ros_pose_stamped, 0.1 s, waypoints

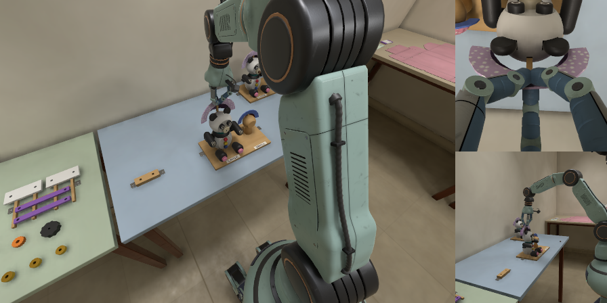R 546 -92 257, 12 1 -99, 42 91 6, 0, tips 0 -7 146, 5 3 146, -9 5 146. Base. Head -31 52. Camera 37 171 675, 53 -32 -79, -51 -86 0
pose: {position: {x: 0.5461, y: -0.0915, z: 0.2574}, orientation: {x: 0.217, y: 0.974, z: 0.019, w: 0.056}}
gripper: {position: 0.0000}
thumb: {thumb_x: 0.0000, thumb_y: -0.0067, thumb_z: 0.1458}
index: {index_x: 0.0052, index_y: 0.0028, index_z: 0.1464}
middle: {middle_x: -0.0090, middle_y: 0.0048, middle_z: 0.1462}
base: {forward: 0.0000, left: 0.0000, turn_left: 0.000}
head: {pan: -0.540, tilt: 0.908}

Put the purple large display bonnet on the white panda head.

pose: {position: {x: 0.5462, y: -0.0918, z: 0.2523}, orientation: {x: 0.217, y: 0.975, z: 0.021, w: 0.052}}
gripper: {position: 0.0096}
thumb: {thumb_x: 0.0000, thumb_y: 0.0080, thumb_z: 0.1369}
index: {index_x: -0.0145, index_y: -0.0088, index_z: 0.1318}
middle: {middle_x: 0.0121, middle_y: -0.0067, middle_z: 0.1319}
base: {forward: 0.0000, left: 0.0007, turn_left: 0.000}
head: {pan: -0.526, tilt: 0.907}
